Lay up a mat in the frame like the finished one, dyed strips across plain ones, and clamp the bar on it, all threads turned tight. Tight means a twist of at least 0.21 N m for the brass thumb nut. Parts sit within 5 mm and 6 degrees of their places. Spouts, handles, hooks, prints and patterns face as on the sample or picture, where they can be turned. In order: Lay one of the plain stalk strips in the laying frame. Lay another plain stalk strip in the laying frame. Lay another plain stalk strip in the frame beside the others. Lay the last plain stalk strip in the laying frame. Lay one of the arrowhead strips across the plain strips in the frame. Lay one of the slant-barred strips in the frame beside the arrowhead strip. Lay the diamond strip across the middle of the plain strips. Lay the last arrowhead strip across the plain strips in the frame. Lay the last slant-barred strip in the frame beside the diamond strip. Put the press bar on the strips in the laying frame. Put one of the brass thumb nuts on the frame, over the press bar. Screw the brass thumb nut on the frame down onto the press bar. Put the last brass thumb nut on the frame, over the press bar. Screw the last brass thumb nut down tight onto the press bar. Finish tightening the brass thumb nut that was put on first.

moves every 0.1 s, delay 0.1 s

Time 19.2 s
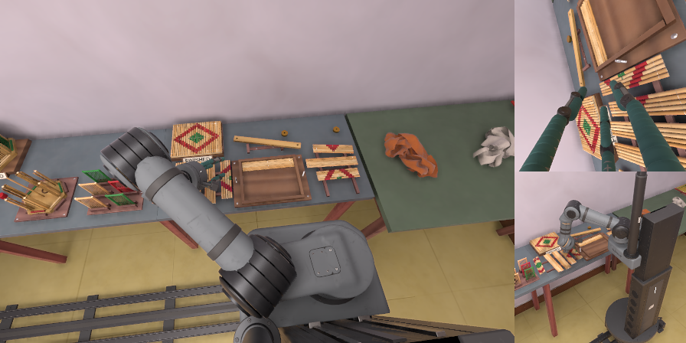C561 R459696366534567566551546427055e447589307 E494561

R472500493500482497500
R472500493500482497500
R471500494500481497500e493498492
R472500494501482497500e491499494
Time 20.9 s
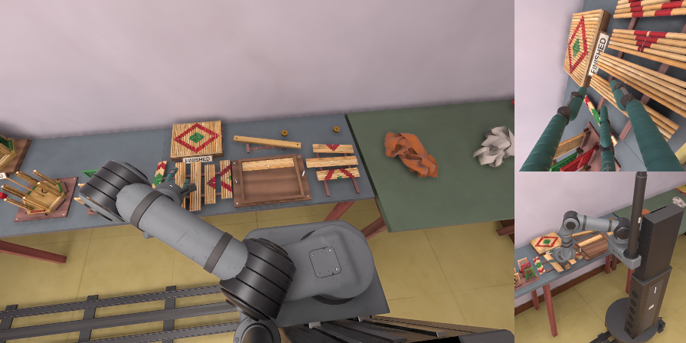C561 R423702357489563577590539481055e438597296 E494561

R499503500
R498506499
R497511499
R498513500500499500500
R499513500
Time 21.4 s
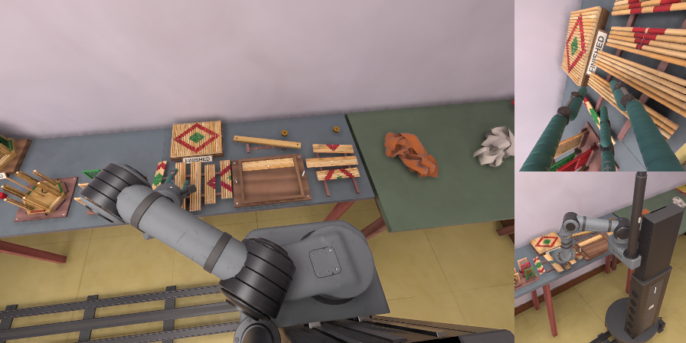C561 R422705357489563577590539481055e437601296 E494561

R499510500
R499507499
R500504499
R500502500
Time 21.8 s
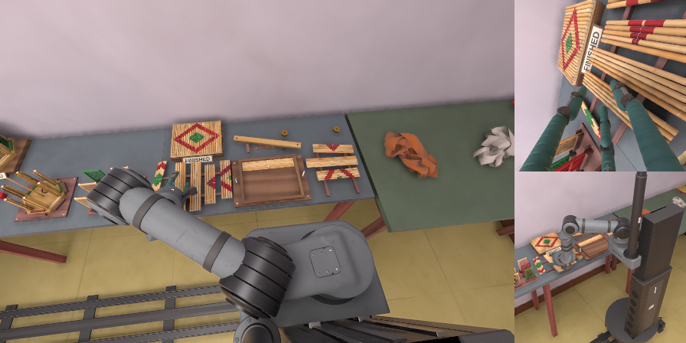C561 R422709357488563577590539482055e437604296 E494561

hold
hold
R500500500500500500490
hold
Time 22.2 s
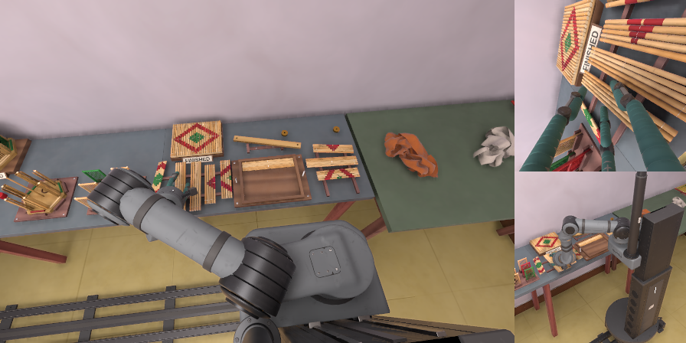C561 R422710357488563577590539482055e437604297 E494561

hold
hold
hold
hold
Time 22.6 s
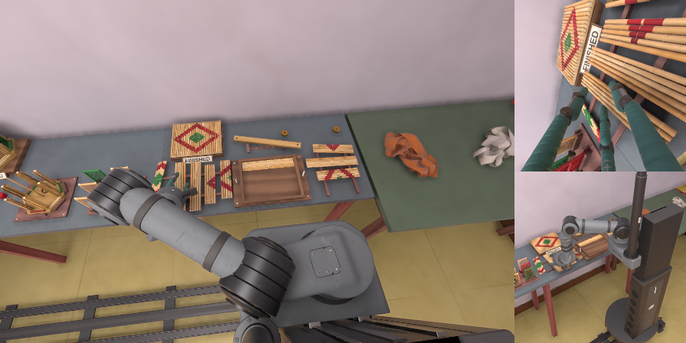C561 R422710357488563577590539482050e437605297 E494561

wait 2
R500494500
R501487500
R504478500500501500500
R509471501500504500500
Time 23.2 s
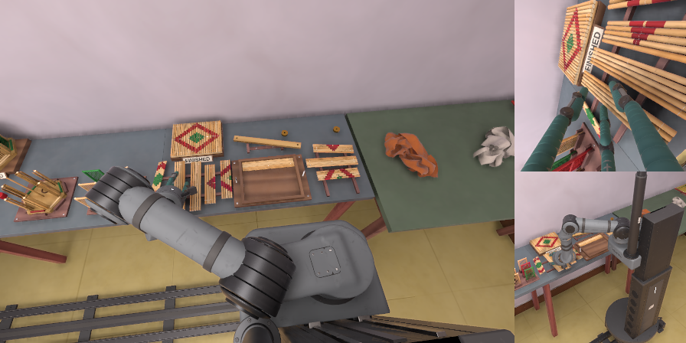C561 R422706357488563577590539482050e438599296 E494561

R520473502500510500500
R530481503500515500500
R535489504501518500500
R535495504501519499500
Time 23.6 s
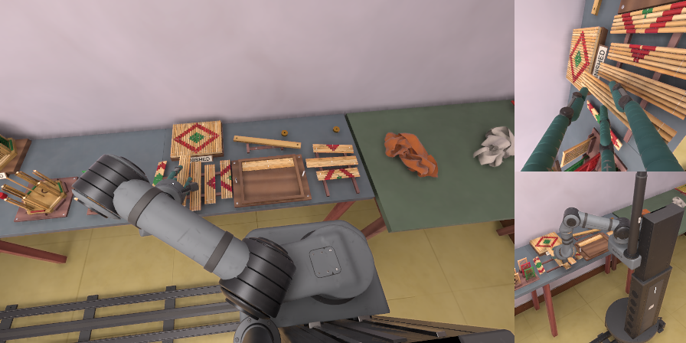C561 R432696358500563577586540468050e440590296 E494561

R535499504500520499500
R534500503500519500500
R535500503500519500500
R536500503500519499500
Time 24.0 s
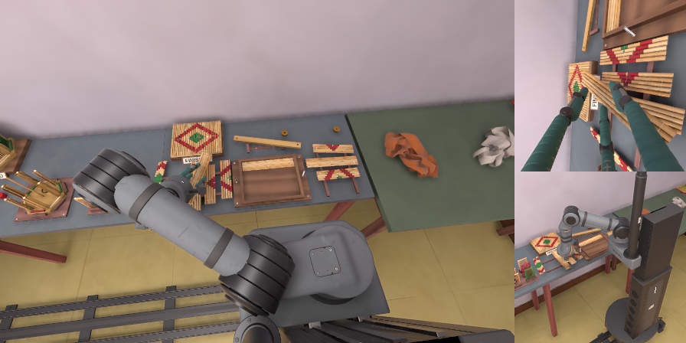C561 R447695360521563575574540445050e440590299 E494561

R535500504500519499500
R534500504500519500500
R534500503500518500500
R535500503500518500500
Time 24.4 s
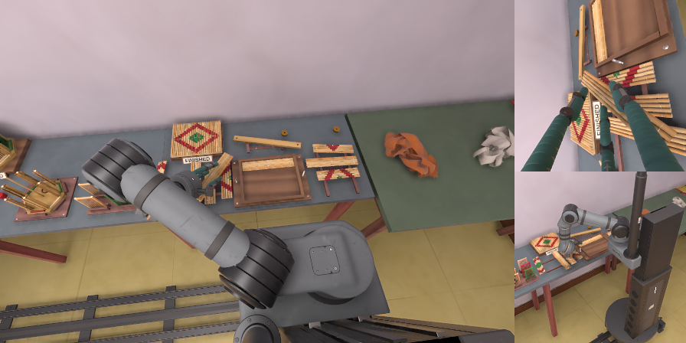C561 R462695361542563565555539427050e442591306 E494561

R535500503500519500500
R534500504500519500500
R534500504500518500500
R535500503500519500500
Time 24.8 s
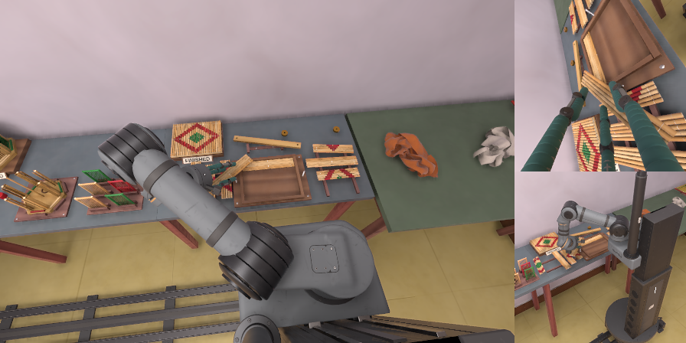C561 R477695363558563552533539414050e446591316 E494561

R535500503499518500500
R534500503499518500500
R534500503500518500500
R534500503500519500500
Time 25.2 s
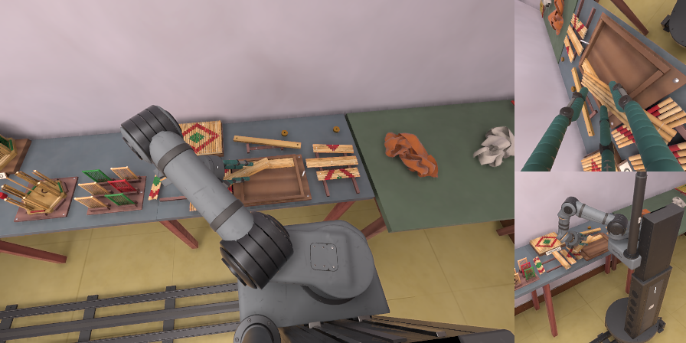C561 R492695364570563533509539408050e453592328 E494561

R534501504500519500500
R534503504500517500500
R533508503500513499500e522510521
R529513502500509500500
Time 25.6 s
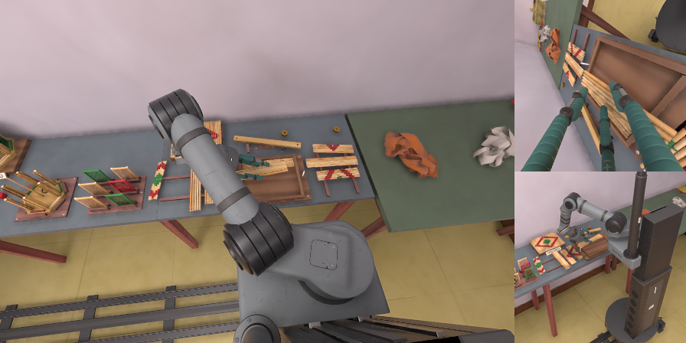C561 R507696365576563513484539409050e462594339 E494561

R518514501501505500500
R508512501
R501507500
hold
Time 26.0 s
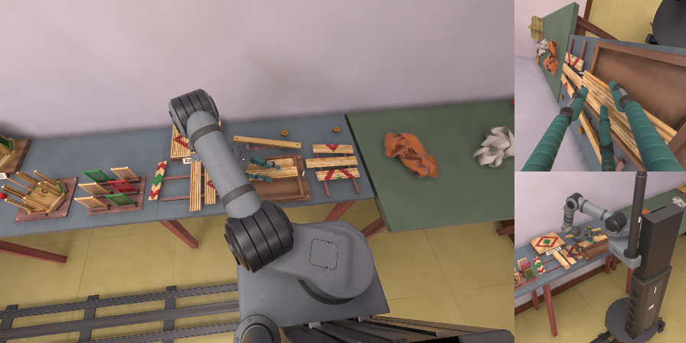C561 R514702366577563509478539411050e465599343 E494561

R500500500
hold
hold
hold
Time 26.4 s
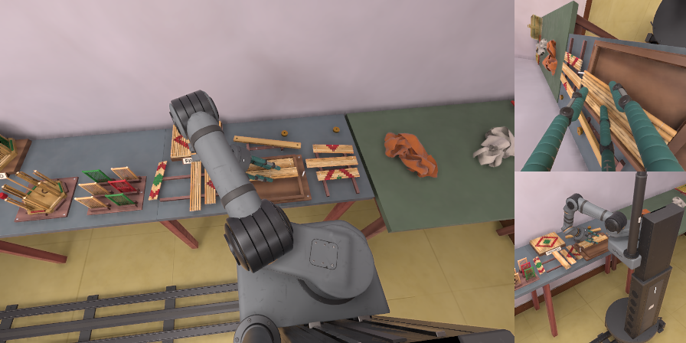C561 R514702366577563509478539411050e466599343 E494561

R499503500
R500506500500500501500
R500509500499500503500
R501511500499500504500
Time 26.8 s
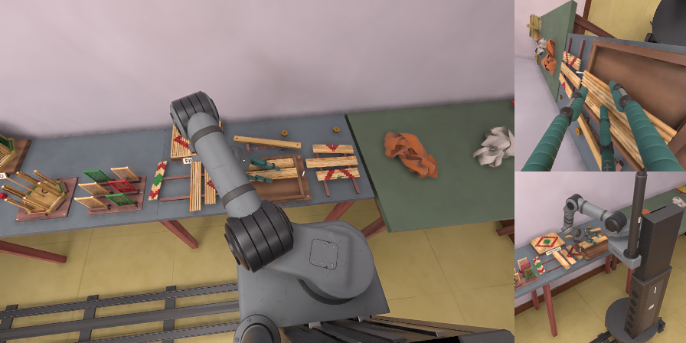C561 R514704366576564509478538410050e466600343 E494561

R501511500
R500509500
R500505500
R500503500500500501510
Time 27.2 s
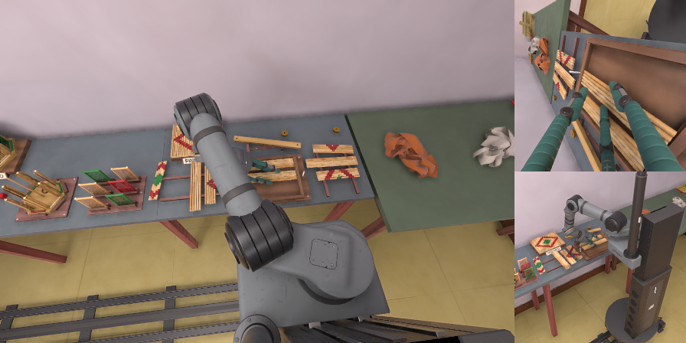C561 R514708366575566508477538410050e467603344 E494561

R500502500500500501505
hold
hold
R500499500501500500500
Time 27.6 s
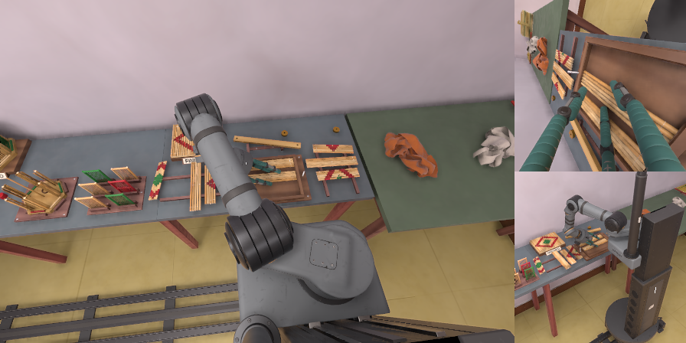C561 R514709366574567508476537410055e467603344 E494561

R501498499506504500500
R503497498510509501500
R503496497512511502500
R503497498512511501500
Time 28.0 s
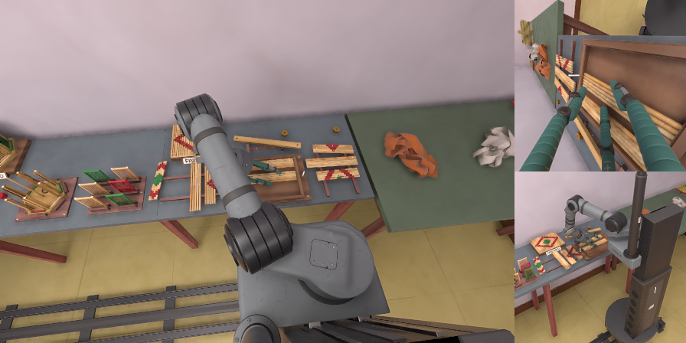C561 R515708365574567509467548419055e468602343 E494561

R501498502507507500500
R500500507
R499500510
R499500511500500500500
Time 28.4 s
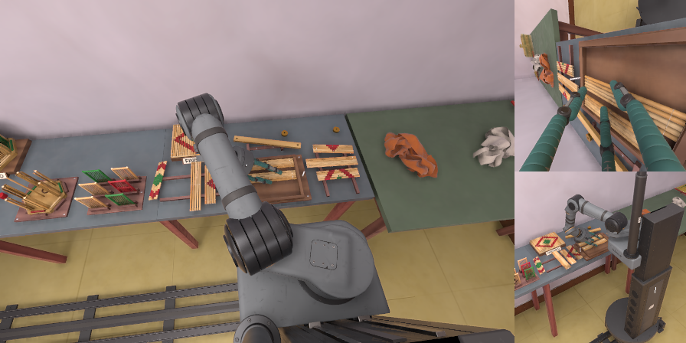C561 R515707367574566508462553424055e468602344 E494561

R499500509
R499500506
hold
hold
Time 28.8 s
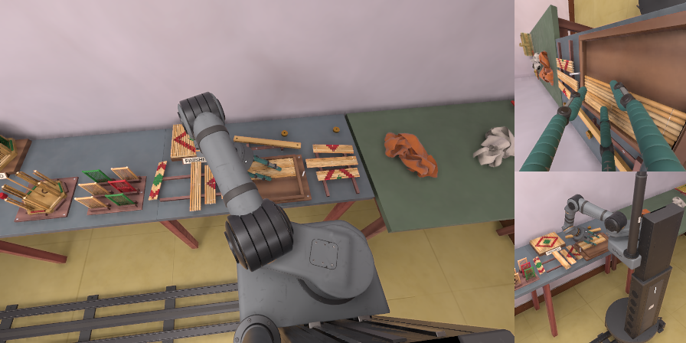C561 R515707370574566508462553424055e468603345 E494561

hold
R501500497
R501498495
R500493496
R498488498
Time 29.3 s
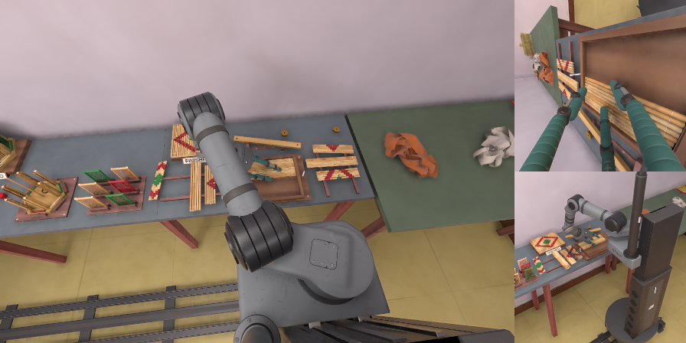C561 R515706369574566508462553424055e468601344 E494561

R493481499500498500500
R486476498500496500500
R479480497499491500500
R475489496498485499500
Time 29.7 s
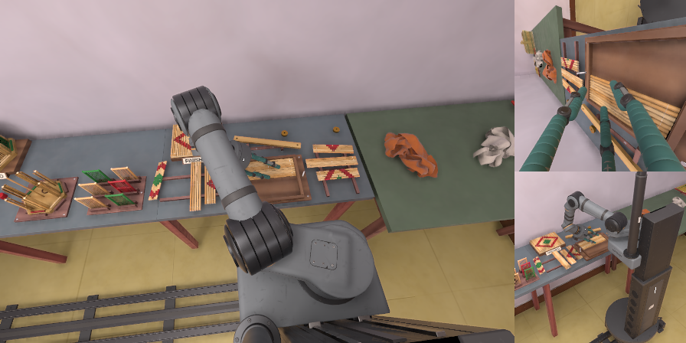C561 R511698368574567512465553423055e465593339 E494561

R474495496498482499500
R473498497498482499500
R474499497498482499500
R475500497498482499500
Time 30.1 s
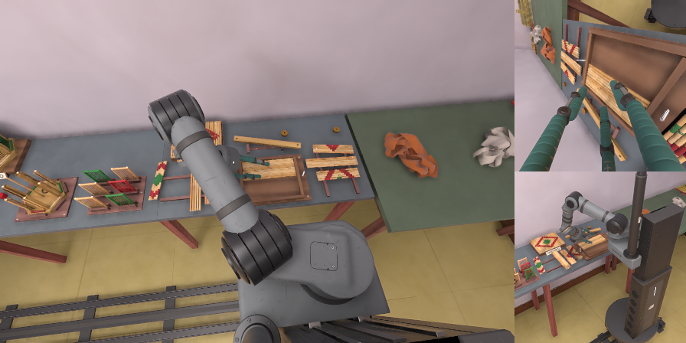C561 R499696367569566529487550415055e458590330 E494561

R475500497498482499500
R475500497498482498500e489498477
R474500497499482498500
R475500497499482499500
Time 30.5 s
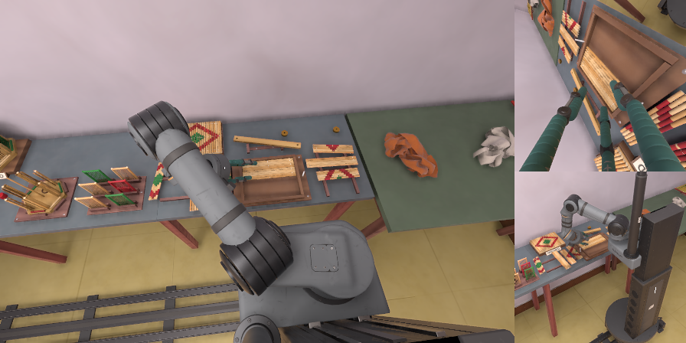C561 R488695365560566545512548413055e452589320 E494561

R475500497499482499500
R475500497499482498500
R474500497499482498500
R474500497499482498500
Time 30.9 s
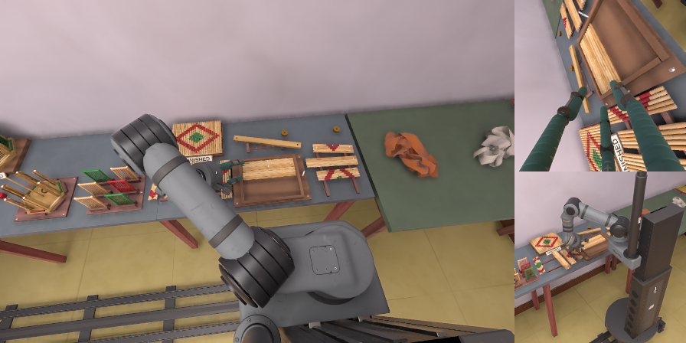C561 R477695364548566559536546419055e449588312 E494561

R474500496499482498500
R474500496499481498500
R474500497499482498500
R474500497499482498500
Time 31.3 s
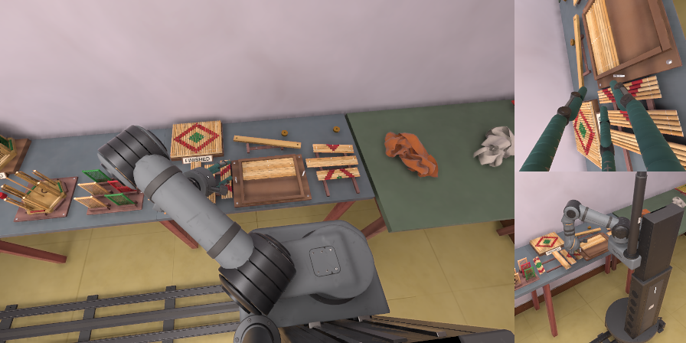C561 R466695362532565569559543431055e446588307 E494561

R474500497500482498500
R474500497500482499500
R473500496500481499500
R474500496500482498500
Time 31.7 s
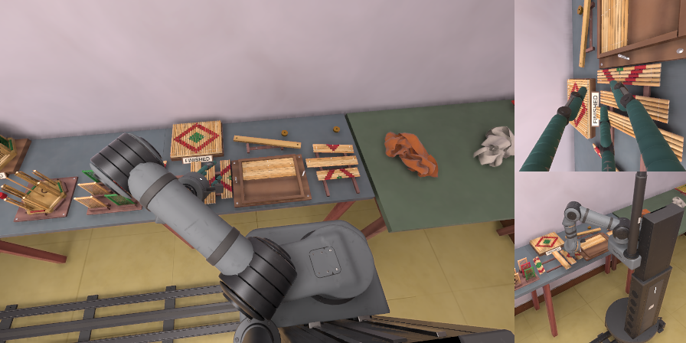C561 R454695361514565575576541450055e446588303 E494561

R474502496500482498500
R474504496500482498500
R475508496500485499500
R476512497501490499500
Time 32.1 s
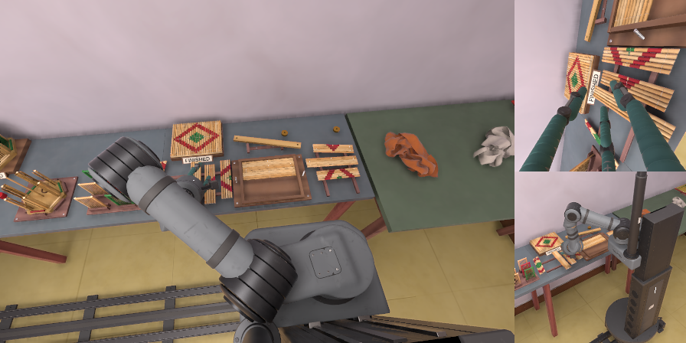C561 R443696359496565576588539471055e445590302 E494561

R483514498501494500500
R492513499500498500500
R499507500
hold
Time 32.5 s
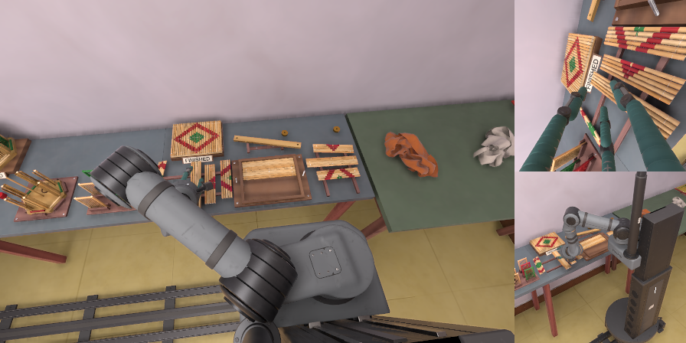C561 R437702358491564576590538478055e442595302 E494561

hold
hold
hold
R500503500
R501507500
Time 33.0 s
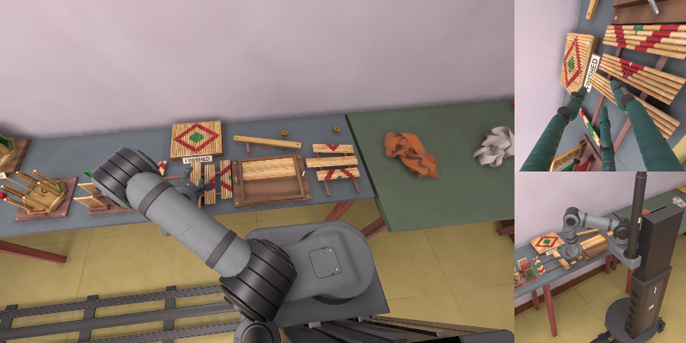C561 R437702358491564576590538478055e442596302 E494561

R501511500
R500513500
R500513500
R501511500
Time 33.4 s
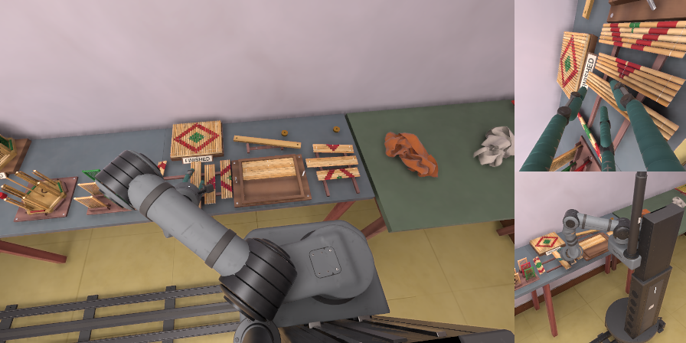C561 R437707358491564576590538478055e441601303 E494561

R500507500
R501505500
R500502500
hold
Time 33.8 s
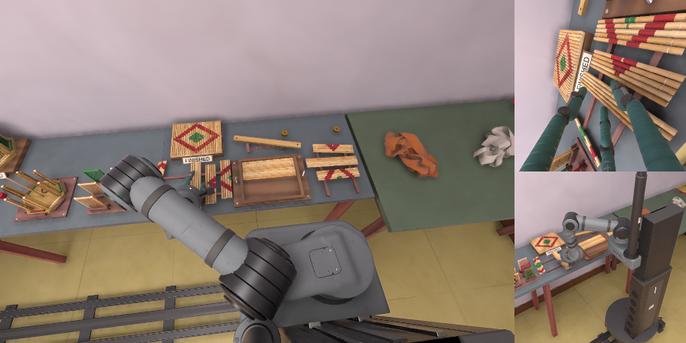C561 R438710358491564576590538478055e441603303 E494561

R500499500499499500490
R500500500
R500500500500500500500
hold
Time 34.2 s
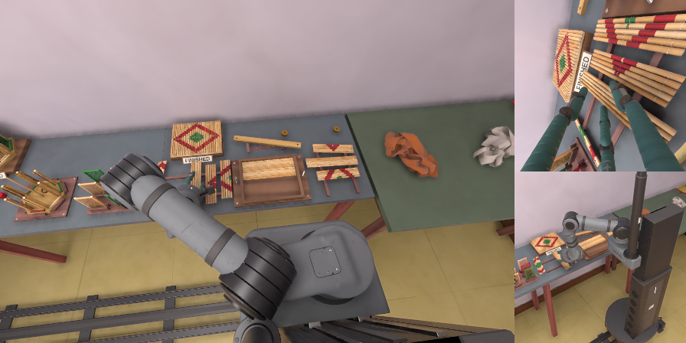C561 R437710358491565576590538478051e441603303 E494561

hold
hold
R500494500
R501487500
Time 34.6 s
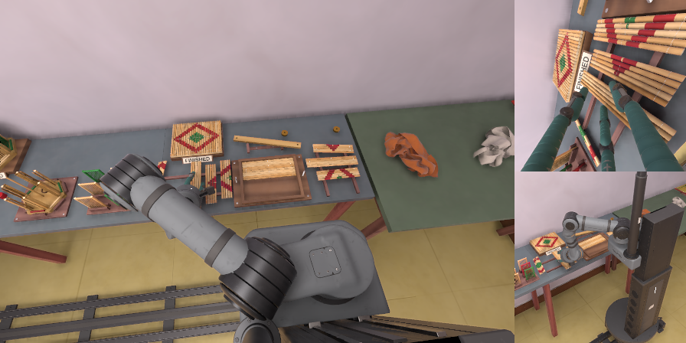C561 R437709358491565576590538478050e441602303 E494561

R506476500500502500500
R511470500500506500500
R520474500500512500500
R526482499500517500500
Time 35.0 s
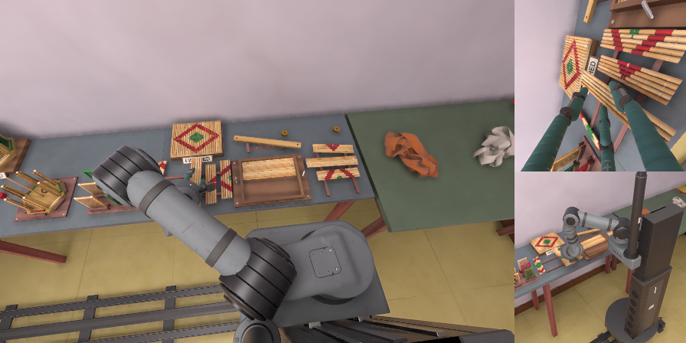C561 R441699358495565576588539473050e443591302 E494561

R530490499501519500500
R531495499501520499500
R532499499500520499500
R532500499500520500500
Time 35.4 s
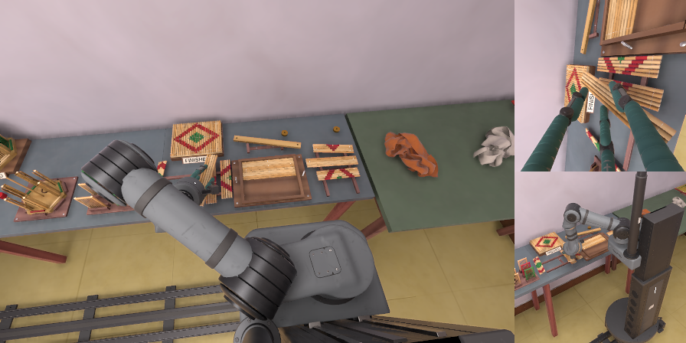C561 R454695358516564575577539450050e443588301 E494561

R531500499500519500500
R532500499500520500500
R532500499500520500500
R531500499500519500500
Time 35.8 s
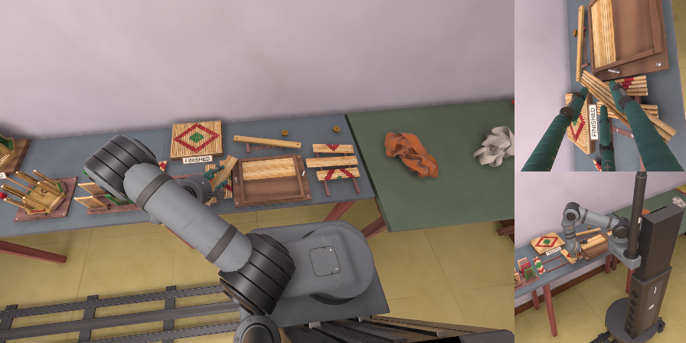C561 R468695357537564567559539429050e444588305 E494561

R531500499500519500500
R531500499500519500500
R531500498499519499500
R532500498500520499500
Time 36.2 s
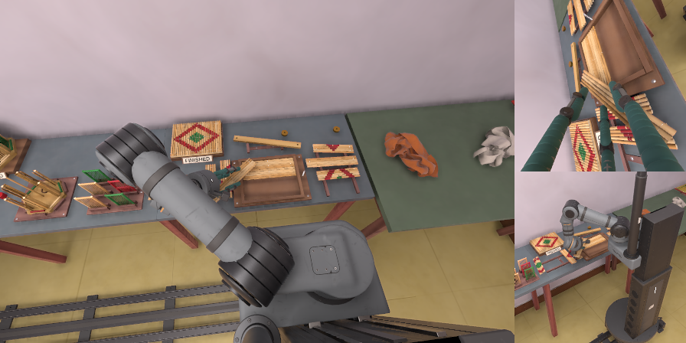C561 R481695357554565554537539416050e447589313 E494561

R531500499500520500500
R531500499500519500500
R531500499500519500500
R531501499500519500500e519503523
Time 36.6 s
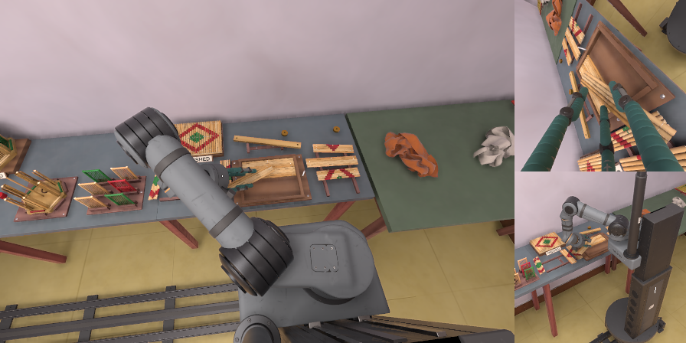C561 R495695356568564535511539408050e452589323 E494561

R531501499500519500500
R531502498500518500500
R531507499500516500500
R528512500500512500500
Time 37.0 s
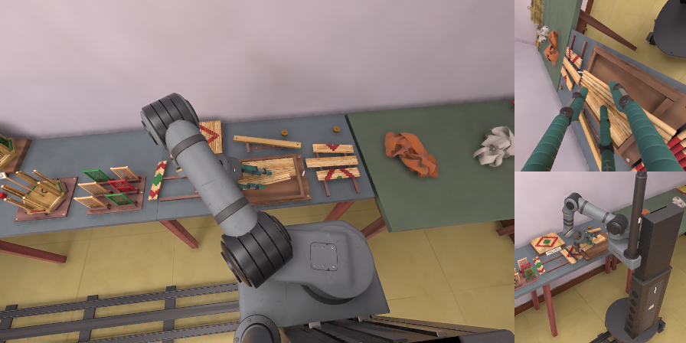C561 R508696356575565515485538409050e461591335 E494561

R518514499500506500500
R507513499
R502508499500500500500
hold
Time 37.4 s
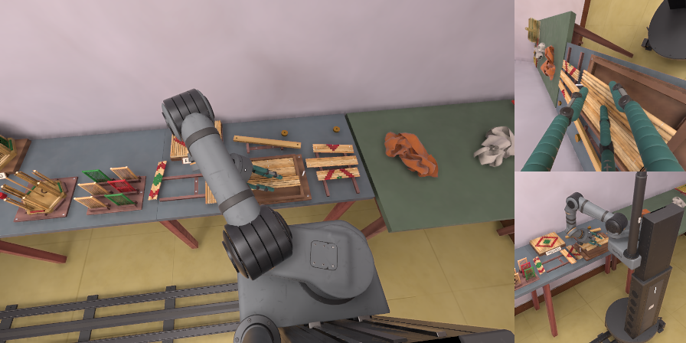C561 R515702355576564509478538410050e464596339 E494561

R500500501500500500500
hold
hold
hold
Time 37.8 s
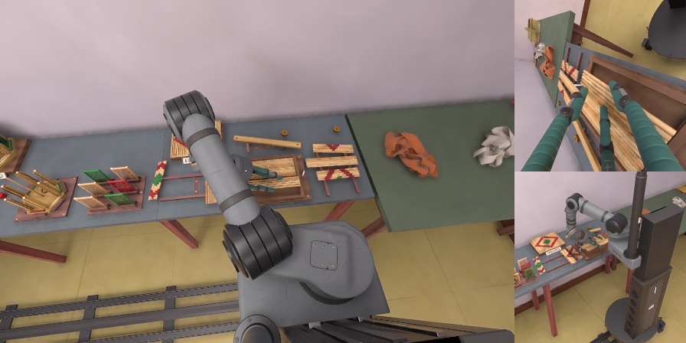C561 R515702355576564509478538410050e464596339 E494561

hold
R500502500500500501500
R499505500
R499509499500500502500
R499511499500499504500
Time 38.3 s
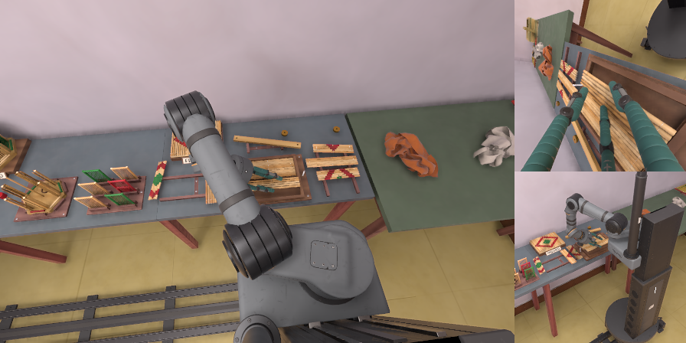C561 R515704355575566509477538410050e464597339 E494561

R500511500
R500509500
R500506500
R500503500500500501510
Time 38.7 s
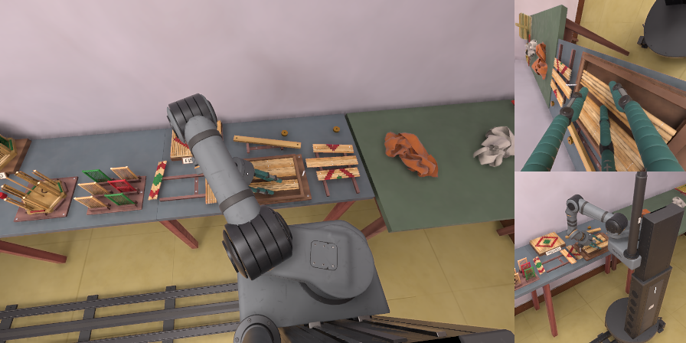C561 R515708355573568509477537410050e465599340 E494561

R500501500500500501505
hold
hold
R500500500501501500500
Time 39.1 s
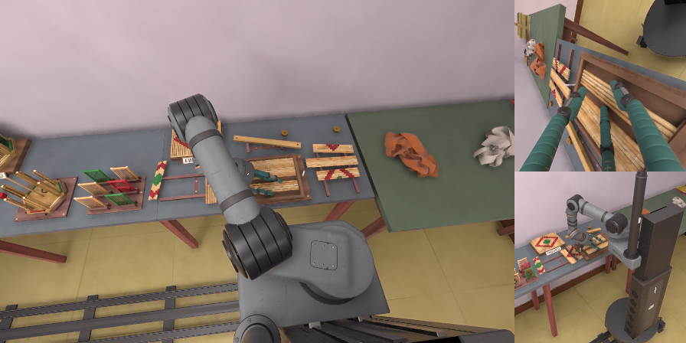C561 R515708355573568509477537410055e465599340 E494561

R502498499505505500500
R503497498510509501500
R503497497512511501500
R503497497511511501500
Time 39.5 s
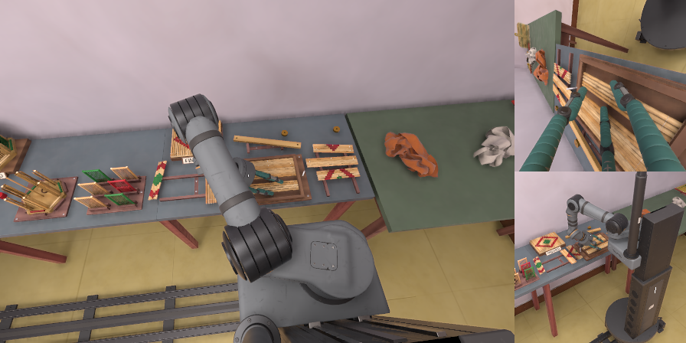C561 R516707354573568509467547418055e466599339 E494561

R501498503507507501500
R500499508
R499500510
R499500511500500500500
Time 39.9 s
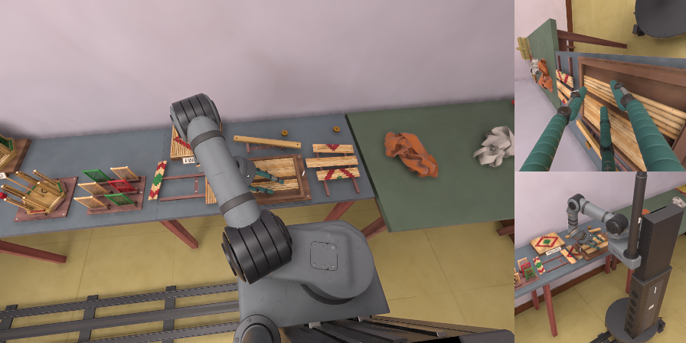C561 R516707357573568509461552424055e467598340 E494561

R499500508
R499500505
hold
R500500501
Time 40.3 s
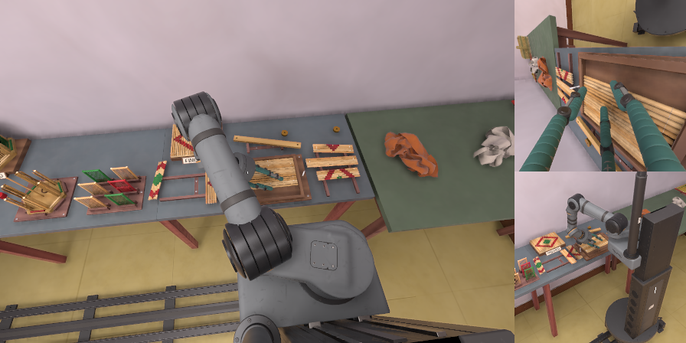C561 R516706359573568509461552424055e467598341 E494561

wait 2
R500500497
R501498495
R501493496
R501487499
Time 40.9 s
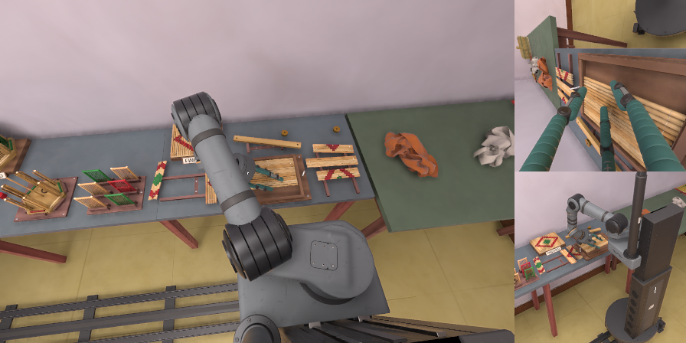C561 R516706358573568509461552424055e467597340 E494561

R507480503
R517476507
R532480513498499499500e527482509
R543488518496498499500e536491515
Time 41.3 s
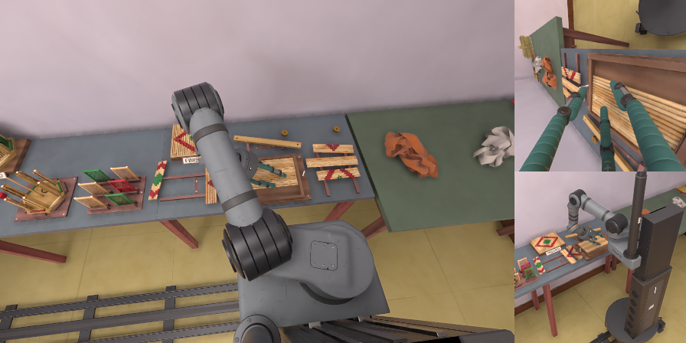C561 R521697360572568509461551424055e474588342 E494561

R549495521495497498500
R550499522495497498500
R550499522496497498500
R550500521496497499500
